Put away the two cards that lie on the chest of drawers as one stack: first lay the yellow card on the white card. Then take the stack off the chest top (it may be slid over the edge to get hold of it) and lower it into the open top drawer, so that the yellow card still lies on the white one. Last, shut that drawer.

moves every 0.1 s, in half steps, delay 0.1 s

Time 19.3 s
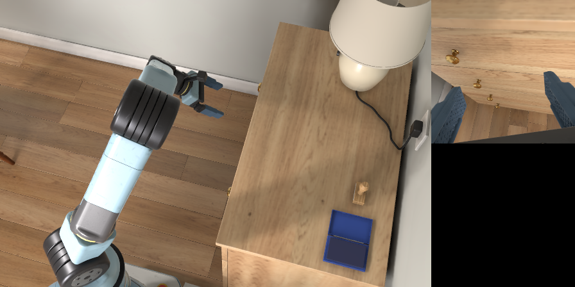C562 R495825460575566502502500400093e459709378

hold
hold
hold
hold
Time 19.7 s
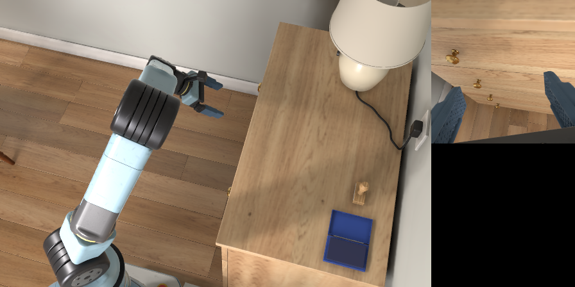C562 R495825460575566502502500400093e459709378

hold
hold
hold
hold
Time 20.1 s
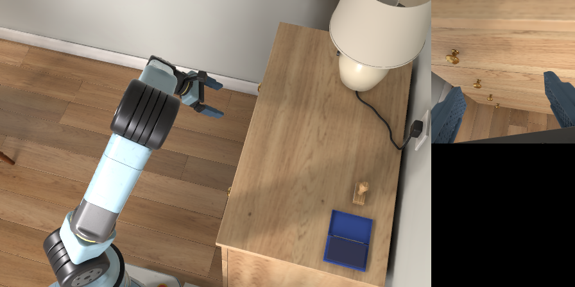C562 R495825460575566502502500400093e459709378

done
